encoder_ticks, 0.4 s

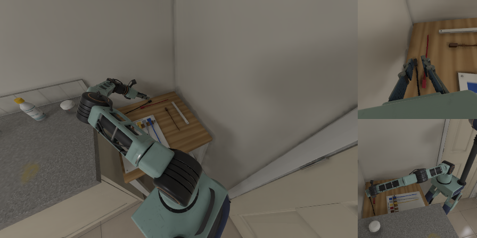R joints -8 76 -51 57 4 53 85, 649 -348 88, -7 -70 -71, -100 10 0, 27. Torso joints 279. Base. Camera -31 74 692, 41 -51 -76, -78 -63 0
1957,2910,1472,2696,2098,2646,3019,27,279,0,0,2048

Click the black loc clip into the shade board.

2035,2993,1461,2503,2110,2759,3061,27,278,0,0,2048
